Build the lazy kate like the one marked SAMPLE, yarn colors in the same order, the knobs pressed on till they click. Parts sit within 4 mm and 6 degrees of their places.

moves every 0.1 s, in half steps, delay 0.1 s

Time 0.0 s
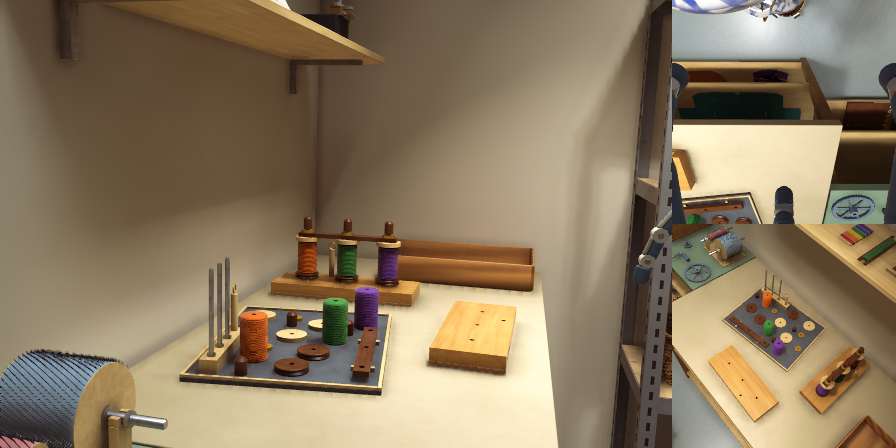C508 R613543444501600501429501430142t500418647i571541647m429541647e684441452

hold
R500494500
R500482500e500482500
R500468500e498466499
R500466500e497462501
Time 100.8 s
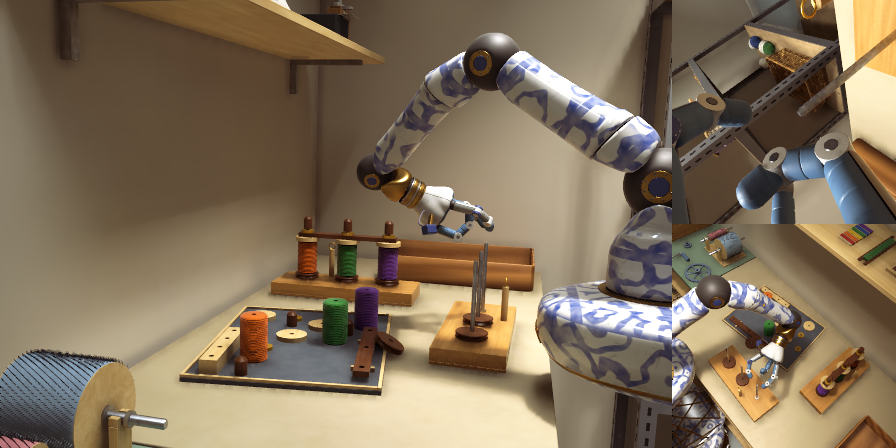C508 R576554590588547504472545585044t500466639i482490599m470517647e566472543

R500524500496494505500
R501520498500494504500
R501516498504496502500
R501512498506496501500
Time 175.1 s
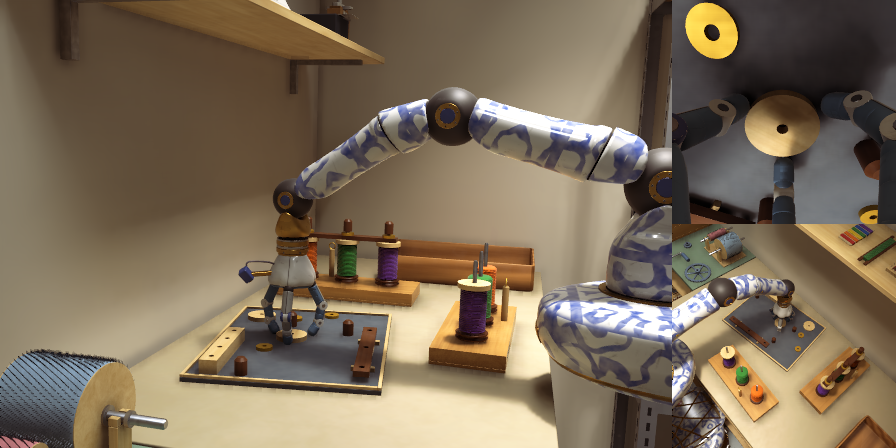C508 R482598559501600500510500599062t500463647i534519646m464520646e548496534

Rt500505500i496498500m504498500
Rt500505500i496498500
Rt500506500i496498500
Ri501500500
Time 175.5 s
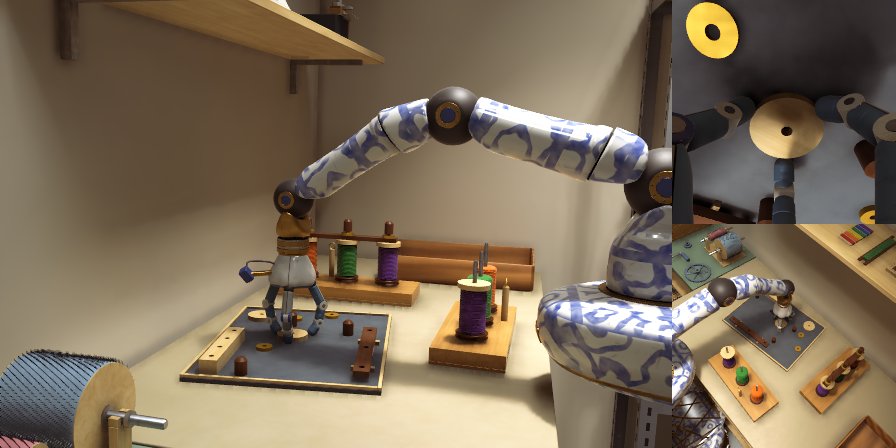C508 R482598559501600500510500599055t500467647i529517646m465520647e548496534

Rt500507499i501500500m504497500
Rt500507499m500499500
Rt500505498i495497499m504497499
Rt500506498i489493497m510495498
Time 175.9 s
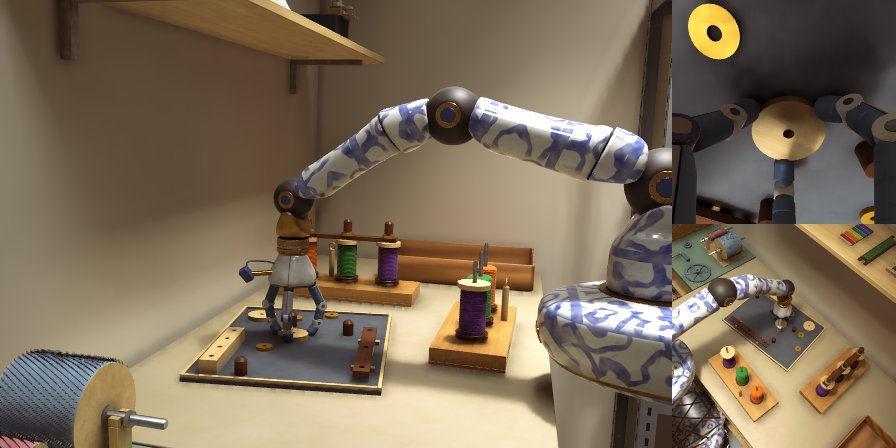C508 R482598559500600500510500599052t500472647i530517647m466519647e548496534

R500504500t500509496i485491495m515492496
Ri486493495m515493496
R501492498m514494497
R501472498i488495496
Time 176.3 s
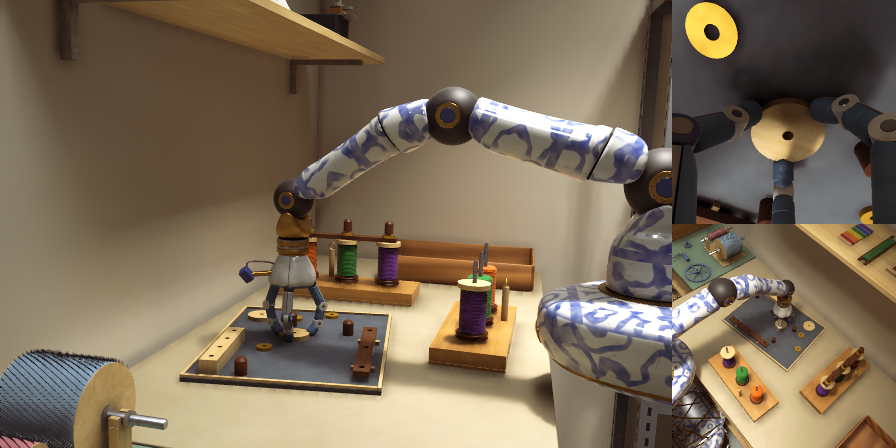C508 R482598559501600500510500599048t500473646i527515646m466519646e549495534

R514450502t500507498m515493497
R540432504i487495496m515493496
R567428506
R586438507
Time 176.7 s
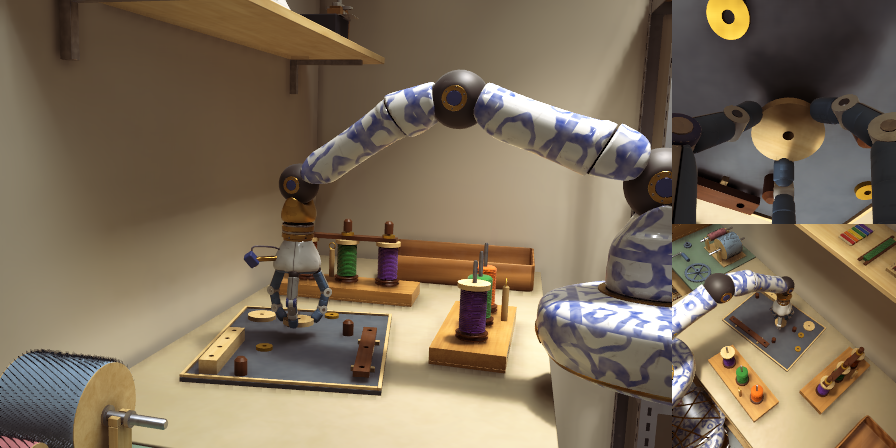C508 R486589560500600500510500599048t500473646i527515646m467519646e552486534

R597446508e566408505
R599450508i487496495m514494496e568418504
R601448509e569424497
R602450507e570430494
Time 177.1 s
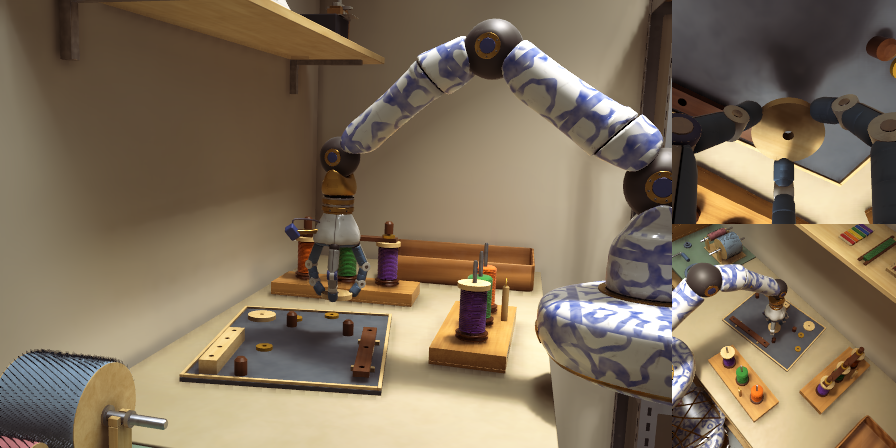C508 R505577561499600500510500600048t500473646i527515646m467519646e565466534

R602450507i486497496
R601450509
R601448509
R599450508
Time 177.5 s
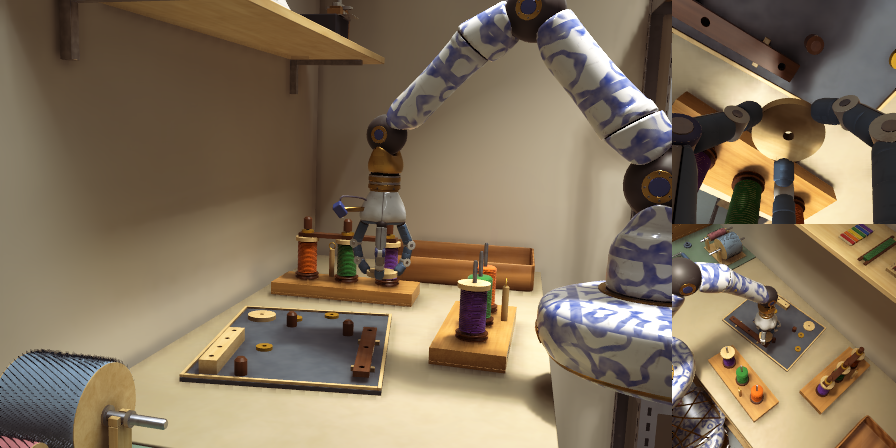C508 R526567563499600500510500600048t500473646i527516646m466519646e581452531

R602448507
R601450509500500496500
R603448510
R601450509
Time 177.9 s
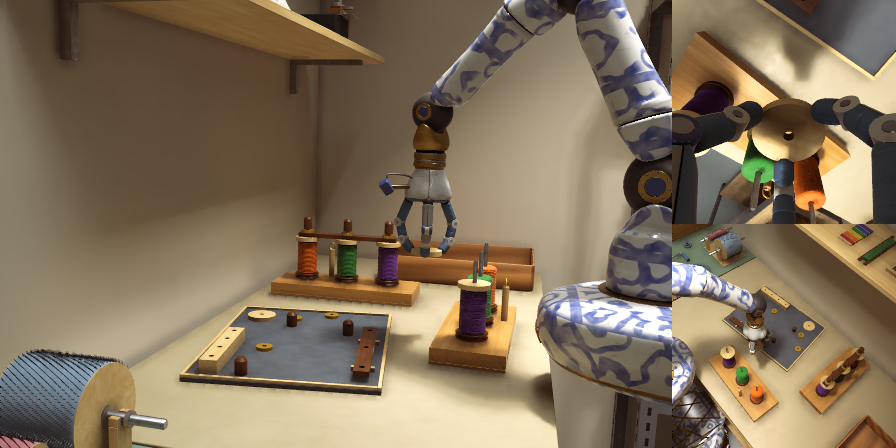C508 R546556564500600500510500600048t500474646i527516646m466519646e597442525

R593462506
R585486506
R562506508t500506498m515495496
R539518506
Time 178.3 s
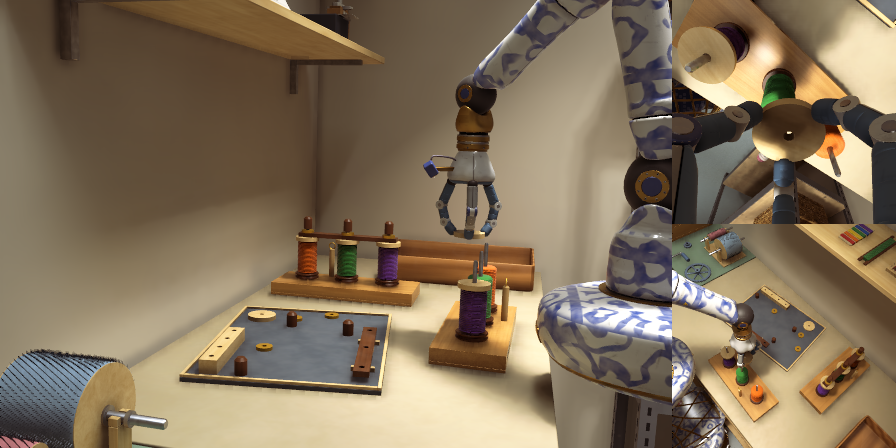C508 R566549566500600500510500600048t500474646i527516646m466519646e611437518

R519516502
R506508501
hold
hold
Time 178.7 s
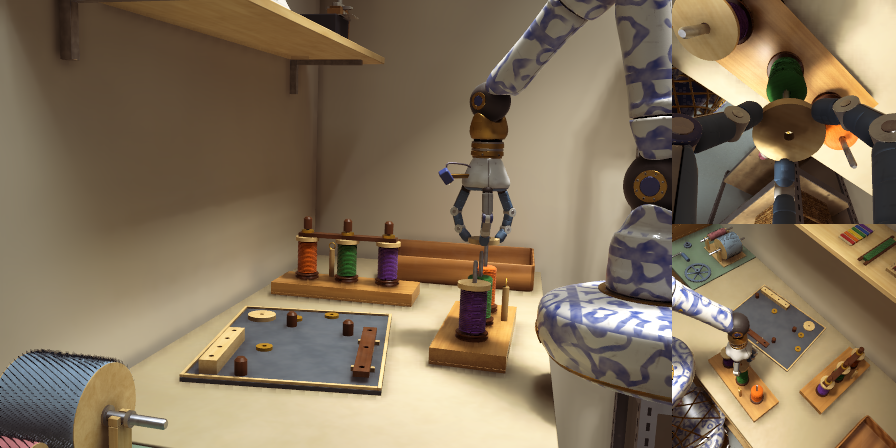C508 R571552566501600500510500600048t500474646i527516646m467520646e612437518

R496510498502500501500
R493518495t500505498
R493520495
R496516498
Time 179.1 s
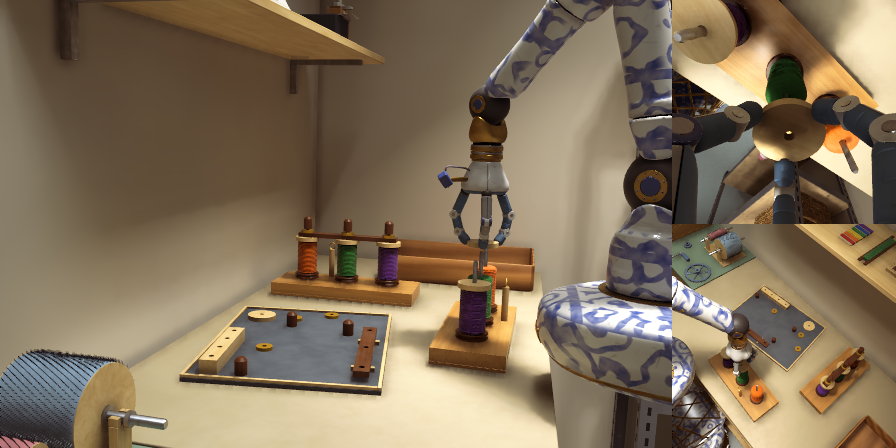C508 R571554566501600501510499600048t500474646i527516646m467520646e611437519

R498514499
R500512500
hold
hold
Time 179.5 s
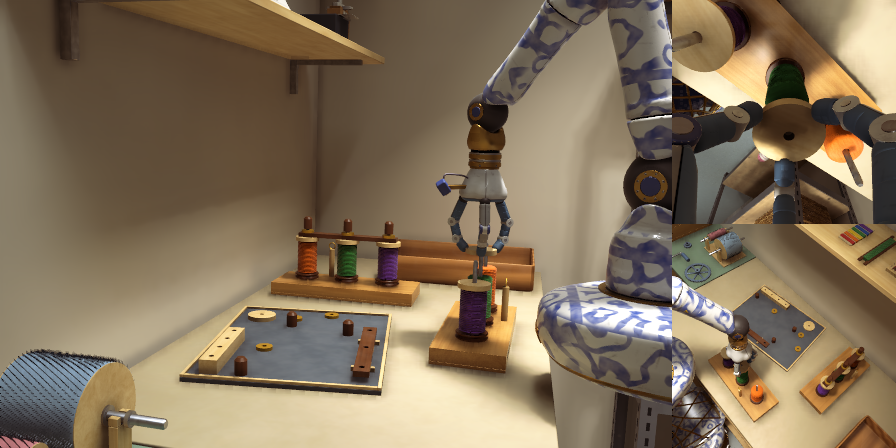C508 R570557566501600501510499600048t500474646i527516646m467520646e609438520

Rt500504499i485497496m515495496
hold
R500502500
R500514500
R500528500
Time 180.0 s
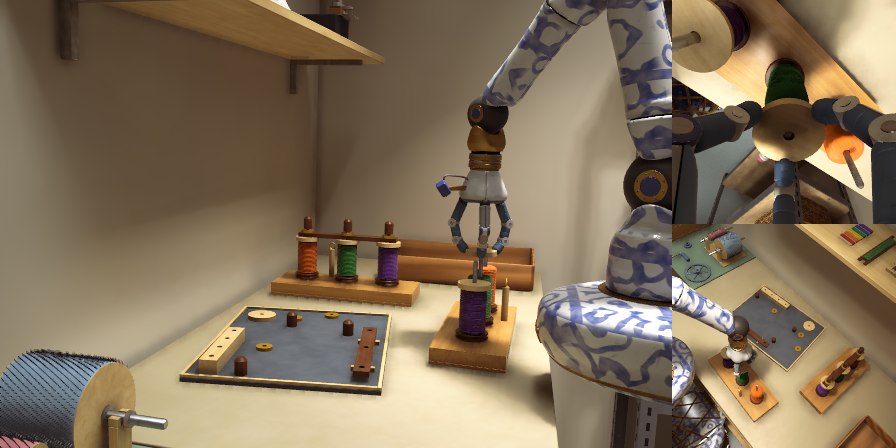C508 R570557566501600501510499600049t500473646i527516646m467520646e609438521

R500538500
R500542500
R500536500
R500524500
